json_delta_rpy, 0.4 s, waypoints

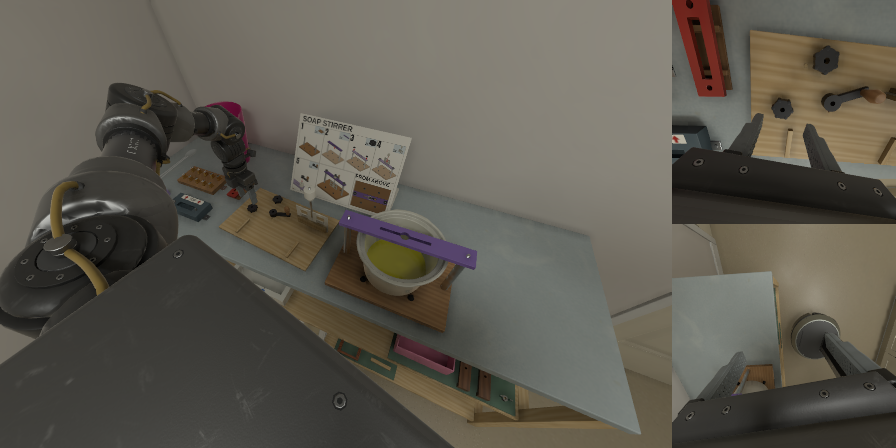R 431 -379 387, 0 0 -100, -92 -39 0, 110. L 436 688 87, 0 0 -100, 2 -100 0, 56. Base. Head 37 51. Camera 112 47 720, 51 38 -78, 60 -80 0

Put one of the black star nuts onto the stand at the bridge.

{"right": {"position": {"x": -0.5, "y": -0.7, "z": 0.0}}, "left": {"position": {"x": 0.9, "y": 3.0, "z": -2.2}, "rotation": {"roll": 0.3, "pitch": -0.2, "yaw": 0.0}}}
